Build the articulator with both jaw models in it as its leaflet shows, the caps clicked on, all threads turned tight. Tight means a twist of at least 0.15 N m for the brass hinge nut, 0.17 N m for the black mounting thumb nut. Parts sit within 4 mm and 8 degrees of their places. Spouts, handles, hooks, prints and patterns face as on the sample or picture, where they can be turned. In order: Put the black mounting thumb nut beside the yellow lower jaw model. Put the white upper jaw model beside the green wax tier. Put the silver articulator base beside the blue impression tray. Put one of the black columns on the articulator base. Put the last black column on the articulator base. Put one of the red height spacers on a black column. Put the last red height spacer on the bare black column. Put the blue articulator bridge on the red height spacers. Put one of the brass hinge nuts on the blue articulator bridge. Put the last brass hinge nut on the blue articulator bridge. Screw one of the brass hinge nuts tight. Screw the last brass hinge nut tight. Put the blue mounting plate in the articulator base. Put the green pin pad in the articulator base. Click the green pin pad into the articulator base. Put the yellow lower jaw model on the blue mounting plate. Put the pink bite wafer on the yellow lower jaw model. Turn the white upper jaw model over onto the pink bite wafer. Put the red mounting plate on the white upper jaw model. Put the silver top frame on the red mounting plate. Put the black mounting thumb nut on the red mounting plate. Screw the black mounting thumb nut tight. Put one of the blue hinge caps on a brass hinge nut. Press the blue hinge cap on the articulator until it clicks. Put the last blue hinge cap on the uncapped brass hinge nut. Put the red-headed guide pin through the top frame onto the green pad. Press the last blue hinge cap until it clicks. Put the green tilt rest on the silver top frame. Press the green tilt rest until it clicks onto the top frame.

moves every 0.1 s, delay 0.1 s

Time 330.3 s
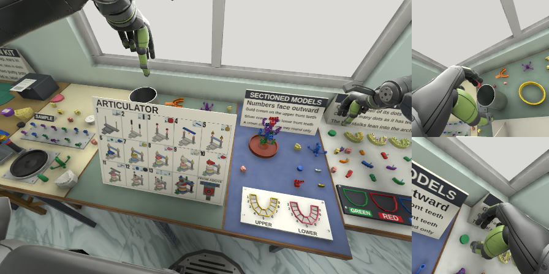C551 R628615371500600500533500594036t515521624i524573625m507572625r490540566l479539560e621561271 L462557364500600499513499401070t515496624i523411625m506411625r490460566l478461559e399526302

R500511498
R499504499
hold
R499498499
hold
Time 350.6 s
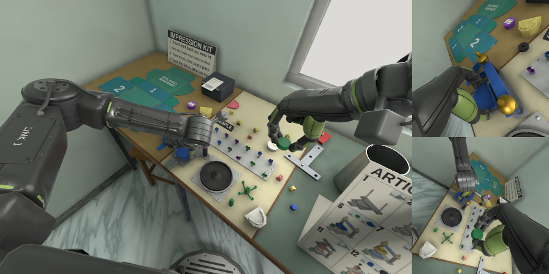C551 R541568308499600500434499575019t514528624i523562625m506563625r489543556l478541551e626542265 L482627343500600500566500425053t515487625i524418625m507420625r490458556l478458551e425557319

hold
hold
L498500499
L496502499
L497503498
L499503498
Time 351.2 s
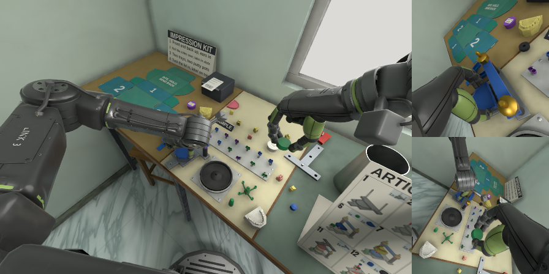C551 R541568308499600500434499575019t514528624i523562625m506563625r489543556l478541551e626542265 L481627343500600500566500425053t515487625i524418625m507420625r490458556l478458551e425557319

L500504499
L499504499
L499504499
L499504499
hold
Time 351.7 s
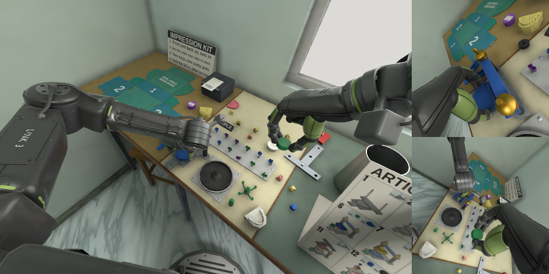C551 R541568308499600500434499575019t514528624i523562625m506563625r489543556l478541551e626542265 L481630343500600500566500425053t515487625i524418625m507420625r490458556l478458551e425558319

L499499499
hold
hold
hold
hold
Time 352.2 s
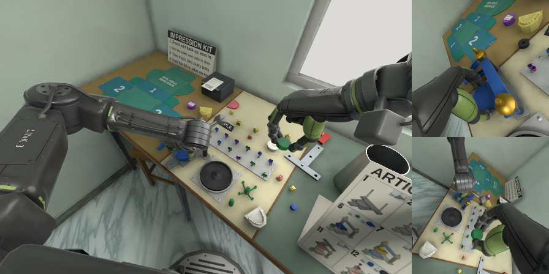C551 R541568308499600500434499575019t514528624i523562625m506563625r489543556l478541551e626543265 L481630343500600500566500425053t515487625i524418625m507420625r490458556l478458551e425559319

hold
R499500499 Lt500489499r500499500
R497505502500502500500 Lt500495500i500503500m500502500
R494512506500504500500 L499498500t500501500i500499500m500499500r500501500
R489523511500507499500 L499495500t500502500i500497500m500498500r500501500
R487531514501509499500 L499489500500501501500t500504500i500495500m500496500
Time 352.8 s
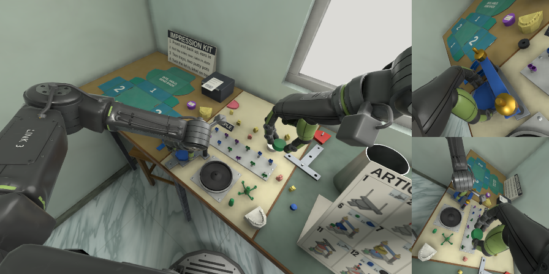C551 R540572310499600500437500578019t514528624i523562625m506563625r489543556l478541551e625544266 L481630343500600500566500425055t515489625i524417626m507419625r490458556l478458551e425559319

R488533513501508499500 L499480501499502501500m500496500
R491529509501506500500 L499472504499504501500t500503500i500499500m500496500r500501502l500501502
R495520504 L498466509499508502500r500501503l500501503
R498510499500501500500 L498464514499512503500r500501507l501503504
R500504498 L498462518498515503500r500501506l501501505e491473497
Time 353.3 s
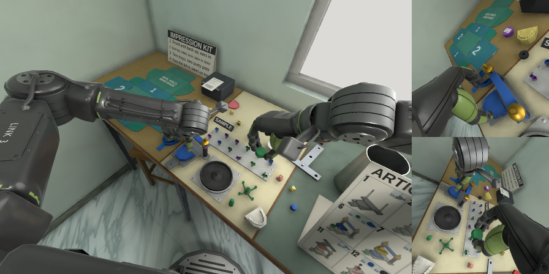C551 R535587315500600500446500584019t514528624i523562625m506563625r489543556l478541551e621551273 L480614348497600499557501418063t515492625i524414626m507414625r490459560l478460554e422550318

L498464521498516504500e493474497
L499468525499516504500r500500502l500500503e495480497
L501474528499517504500r500500502e499485498
L505484532499517504500l500500502e503490500
L509494536499517504500r500500502
